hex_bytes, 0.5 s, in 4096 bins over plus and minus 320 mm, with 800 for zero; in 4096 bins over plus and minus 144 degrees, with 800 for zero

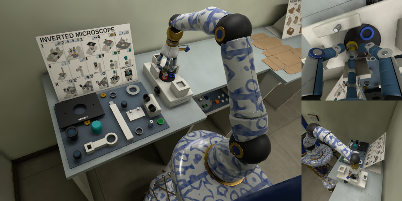R 171 646 747, 0 100 0, -31 0 -95, 33, tips 0 -24 147, 21 12 147, -21 12 147. Base. Camera 754, 11 78 62, 99 -14 0

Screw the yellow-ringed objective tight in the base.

800800800800800800F728008637E278F7BE7D48687C27D3800800800
